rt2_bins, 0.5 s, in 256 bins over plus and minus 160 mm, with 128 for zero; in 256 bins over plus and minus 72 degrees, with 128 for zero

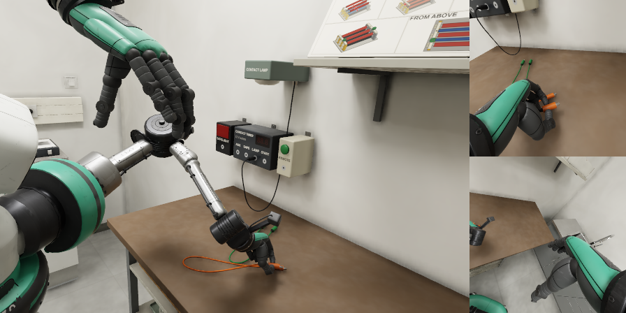R 361 50 463, 0 0 -100, 100 0 0, 96, tips 15 -12 123, 21 106 124, 4 106 125, -13 107 122, -28 104 102. L 530 398 35, 48 2 -88, 2 -100 -1, 2, tips 18 -33 106, 19 -57 108, 6 -44 66, -10 -41 58, -21 -41 53. Base. Camera 554 -296 531, -19 94 -27, 98 21 5

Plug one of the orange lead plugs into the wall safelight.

0 128 128 128 128 128 128 0 128 128 128 128 128 128 128 128 128 128 128 128 128 128 128 123 131 155 128 128 132 254 128 128 128 128 128 128 128 128 128 128 128 128 128 128 128 128 128 128
